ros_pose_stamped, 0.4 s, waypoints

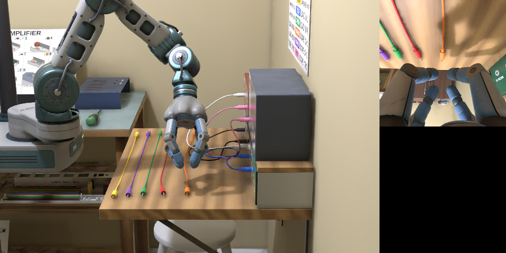R 502 -243 85, 4 -60 -80, 74 -52 43, 29, tips 0 -24 157, 24 0 158, 0 24 157, -24 0 157. Base. Camera 567 -1697 604, -4 96 -29, 100 3 -2
pose: {position: {x: 0.5023, y: -0.2431, z: 0.0850}, orientation: {x: 0.866, y: 0.388, z: -0.112, w: 0.296}}
gripper: {position: 0.0285}
thumb: {thumb_x: 0.0000, thumb_y: -0.0238, thumb_z: 0.1575}
index: {index_x: 0.0238, index_y: 0.0000, index_z: 0.1576}
middle: {middle_x: 0.0000, middle_y: 0.0237, middle_z: 0.1574}
ring: {ring_x: -0.0238, ring_y: 0.0000, ring_z: 0.1573}
base: {forward: 0.0000, left: 0.0000, turn_left: 0.000}

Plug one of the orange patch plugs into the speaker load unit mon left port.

pose: {position: {x: 0.5017, y: -0.2530, z: 0.0198}, orientation: {x: 0.874, y: 0.368, z: -0.118, w: 0.293}}
gripper: {position: 0.0287}
index: {index_x: 0.0237, index_y: 0.0000, index_z: 0.1576}
middle: {middle_x: 0.0000, middle_y: 0.0243, middle_z: 0.1573}
ring: {ring_x: -0.0235, ring_y: 0.0000, ring_z: 0.1572}
base: {forward: 0.0003, left: 0.0000, turn_left: 0.000}
